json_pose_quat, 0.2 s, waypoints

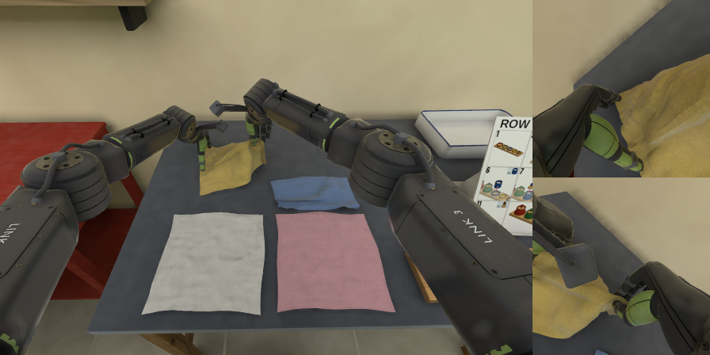R 692 37 118, 1 0 -100, 99 13 1, 0, tips 16 42 122, 20 56 126, 5 56 125, -13 50 122, -27 52 109. L 723 205 33, -3 0 -100, -100 -4 3, 96, tips 15 12 123, 21 -105 125, 4 -106 125, -12 -107 122, -28 -104 102. Base. Head 0 46. Camera 106 1 574, 69 0 -72, 0 -100 0
{"right": {"position": [0.692, 0.037, 0.118], "rotation": [0.004, 0.661, 0.751, 0.004], "gripper": 0.000, "thumb": [0.016, 0.042, 0.122], "index": [0.020, 0.056, 0.126], "middle": [0.005, 0.056, 0.125], "ring": [-0.013, 0.050, 0.122], "little": [-0.027, 0.052, 0.109]}, "left": {"position": [0.723, 0.205, 0.033], "rotation": [0.010, 0.721, -0.693, -0.008], "gripper": 0.096, "thumb": [0.015, 0.012, 0.123], "index": [0.021, -0.105, 0.125], "middle": [0.004, -0.106, 0.125], "ring": [-0.012, -0.107, 0.122], "little": [-0.028, -0.104, 0.102]}, "base": [0.000, 0.000, 0.000], "head": [0.000, 0.804]}

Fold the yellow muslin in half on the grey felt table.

{"right": {"thumb": [0.017, 0.054, 0.117], "index": [0.020, 0.044, 0.121], "middle": [0.005, 0.052, 0.123]}, "left": {"position": [0.710, 0.200, 0.033], "rotation": [0.005, 0.730, -0.683, -0.002], "middle": [0.004, -0.107, 0.125], "ring": [-0.012, -0.107, 0.121], "little": [-0.029, -0.104, 0.102]}}
